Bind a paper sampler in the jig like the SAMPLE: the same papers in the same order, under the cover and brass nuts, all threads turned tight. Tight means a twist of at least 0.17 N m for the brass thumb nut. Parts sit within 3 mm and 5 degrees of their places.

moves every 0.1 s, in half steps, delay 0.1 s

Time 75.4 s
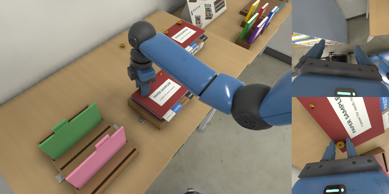C554 R497636353500600500553500415035e557583300 L452597192436576510569551551094e560588175

R500500500500390500500
R500498500500390500500
R500498500500396500500
R500500500500410500500
R500500500500430500500
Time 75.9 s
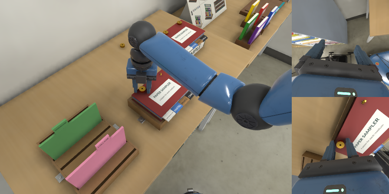C554 R497636353500600500600500501035e557583300 L452597192436576510569551551094e560588175

R500500500500462500500
R500498500500488500500
hold
R500500500500500500465
hold
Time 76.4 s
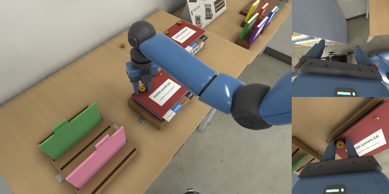C554 R497636353500600500594500534035e557583300 L452597192436576510569551551094e560588175

hold
hold
hold
hold
R499498498500506500500
R499498498500528500500
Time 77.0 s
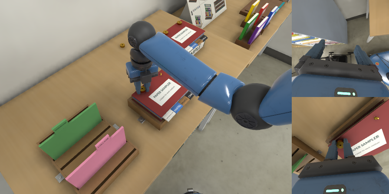C554 R497637353500600500594500534022e557583300 L452597192436576510569551551094e560588175

R500498500500556500500
R500498500500582500500
R500498500500600500500
R500498500500606500500
R500498500500608500500
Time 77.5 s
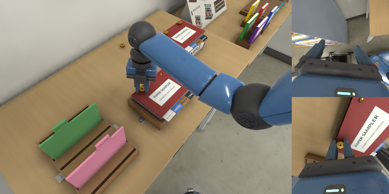C554 R497637353500600500597500475022e557583300 L452597192436576510569551551094e560588175

R500498500500610500500
R500498500500608500500
R500498500500608500500
R500498500500610500500
R500498500500610500500
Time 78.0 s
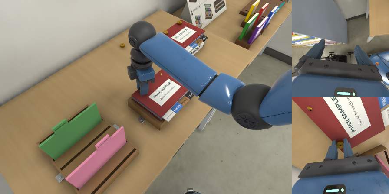C554 R497637353500600500528500404022e557583300 L452597192436576510569551551094e560588175

R500498500500608500500
R500498500500608500500
R500498500500608500500
R500498500500608500500
R500498500499610498500
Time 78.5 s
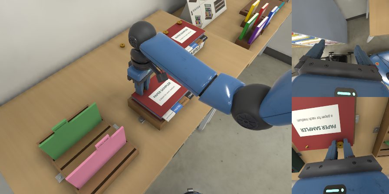C554 R497637353500600500431500427022e557583300 L452597192436576510569551551094e560588175

R500498500499610498500
R500498500500608500500
R500498500500608500500
R502498499500608500500
R502498499500608500500
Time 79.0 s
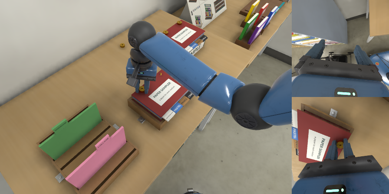C554 R497637353500600500403500523022e557583300 L452597192436576510569551551094e560588175

R502498499500610500500
R502498499500610500500
R502498499500608500500
R502498499499608498500
R502498499499606498500
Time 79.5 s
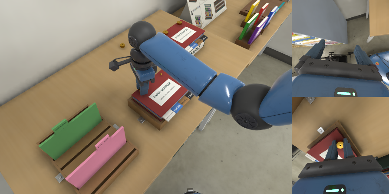C554 R497637353500600500470500596022e557583300 L452597192436576510569551551094e560588175

R502498499500590500500
R501498498500570500500
R499498498500538500500
R500498500500512500500
hold
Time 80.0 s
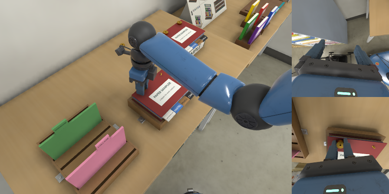C554 R497637353500600500542500591022e557583300 L452597192436576510569551551094e560588175

hold
R500498500500500500513
hold
hold
hold
hold
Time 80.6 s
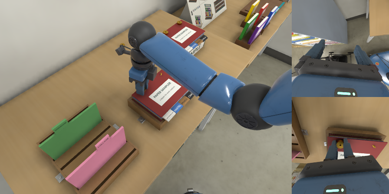C554 R497637353500600500543500590029e557583300 L452597192436576510569551551094e560588175

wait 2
R501500498
R503498497500496500500
R504498499500472500500
R502500499500444500500
R500500500500418500500
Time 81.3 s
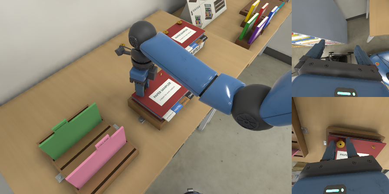C554 R498636352500600500534500594035e558583300 L452597192436576510569551551094e560588175

R500500500500400500500
R500500500500394500500
R500500500500392500500
R500500500500392500500
R500500500500392500500
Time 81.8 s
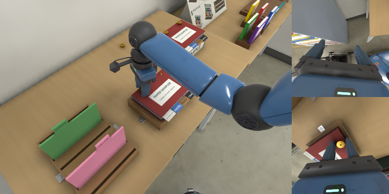C554 R498636352500600500446500584035e558583300 L452597192436576510569551551094e560588175

R500500500500390500500
R500498500500392500500
R502498499500392500500
R502500499500390500500
R500500500500392500500
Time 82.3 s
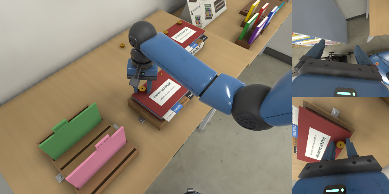C554 R498636352500600500400500496035e558583300 L452597192436576510569551551094e560588175

R500500500500392500500
R500500500500392500500
R499500498500392500500
R500498500500390500500
R500498500500390500500
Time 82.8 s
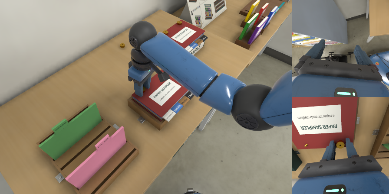C554 R498637352500600500453500412035e558583300 L452597192436576510569551551094e560588175

R500500500500392500500
R500500500500392500500
R500500500500392500500
R502500499500392500500
R500498500500390500500
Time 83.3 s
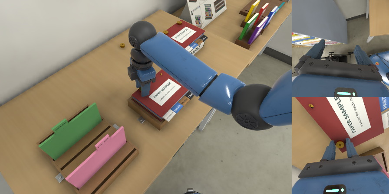C554 R498637352500600499552500415035e558583300 L452597192436576510569551551094e560588175

R500498500500390500500
R500500500500392500500
R500500500500396500500
R500498500501410502500
R500498500501430502500
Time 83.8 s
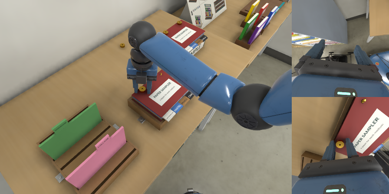C554 R498637352501600499600499502035e557583300 L452597192436576510569551551094e560588175

R500500500500462500500
R500500500500488500500
hold
R502500499500500500465
hold
hold
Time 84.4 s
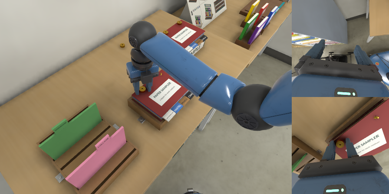C554 R498636352500600500594500534035e558583300 L452597192436576510569551551094e560588175

hold
hold
hold
R500500500500506500500
R500500500500528500500
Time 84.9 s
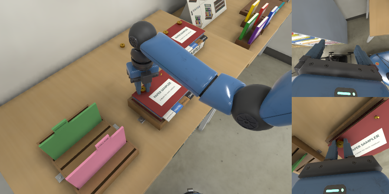C554 R498636352500600500594500534022e558583300 L452597192436576510569551551094e560588175

R500500500500554500500
R500500500500582500500
R500500500500600500500
R502500499500606500500
R502500499500608500500
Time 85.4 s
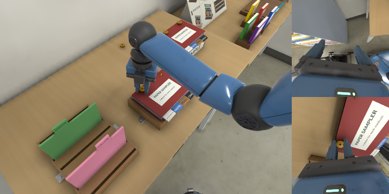C554 R497636352500600500594500466022e558583300 L452597192436576510569551551094e560588175

R502500499499610498500
R502500499500610500500
R504500499500608500500
R504500499499608498500
R504500499499608498500
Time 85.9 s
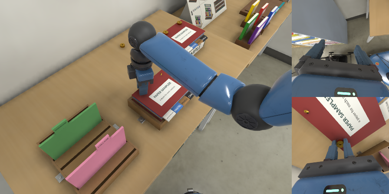C554 R497636353500600500518500402022e558583300 L452597192436577510569551551094e560588175

R503500497500608500500
R503498497500610500500
R503498497499610498500
R503498497498608501500
R503498495500608500500
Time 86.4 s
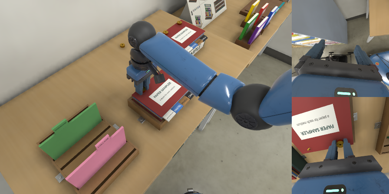C554 R497637353500600500424500435022e557583300 L452597192436577510569551551094e560588175

R503498495500608500500
R503500495498608501500
R503500495498608501500
R503498495498608501500
R503498495498608501500
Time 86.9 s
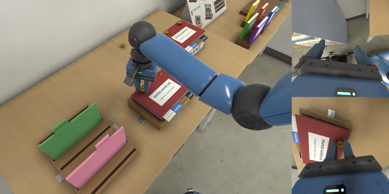C554 R498637353500600500405500533022e558583300 L452597192436576510569551551094e560588175

R501498496500610500500
R501498496500610500500
R501498496500608500500
R501498498500608500500
R499498498500606500500
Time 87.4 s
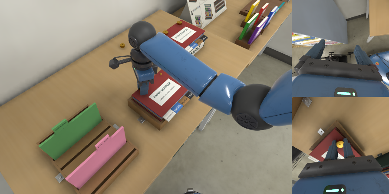C554 R498637353500600500481500598022e558583300 L452597192436576510569551551094e560588175

R499498498500590500500
R499498498500570500500
R499498498500540500500
hold
hold
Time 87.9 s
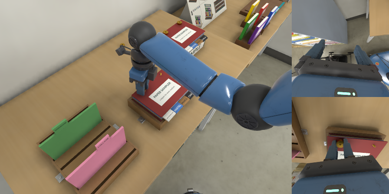C554 R498637352500600500543500590022e558583300 L452597192436576510569551551094e560588175

hold
hold
R500498500500500500513
hold
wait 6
R500500500500484500500
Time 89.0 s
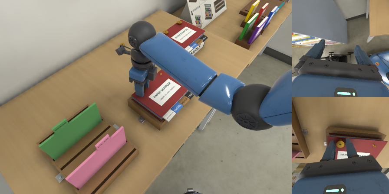C554 R498636352500600500543500590035e557583300 L452597192436576510569551551094e560588175

R500500500500458500500
R500500500500432500500
R500498500500408500500
R500498500500396500500
R500500500500392500500
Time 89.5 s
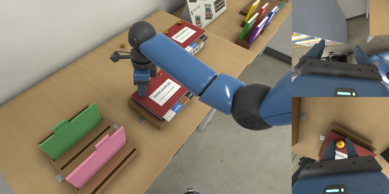C554 R498636353500600500494500600035e557583300 L452597192436576510569551551094e560588175

R500500500500390500500
R499500498498392501500
R499500498498392501500
R500500500500392500500
R501498502500390500500
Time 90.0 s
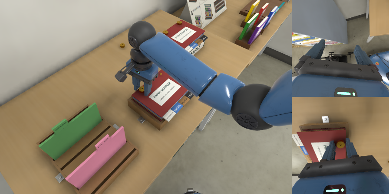C554 R497637352500600500411500546035e557583300 L452597192436576510569551551094e560588175

R500498500500392500500
R500500500500392500500
R500500500500392500500
R500500500500390500500
R500498500500392500500
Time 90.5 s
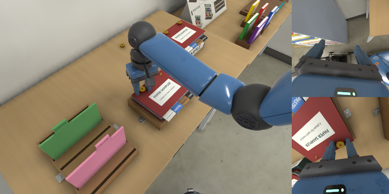C554 R497637352500600500415500447035e557583300 L452597192436576510569551551094e560588175

R502500499500392500500
R502500499500392500500
R500500500500390500500
R500498500500390500500
R500498500500392500500
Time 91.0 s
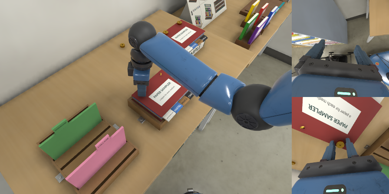C554 R498637352500600500503500400035e558583300 L452597192436576510569551551094e560588175

R500500500500392500500
R500500500500392500500
R500500500500392500500
R500500500500390500500
R500500500500390500500
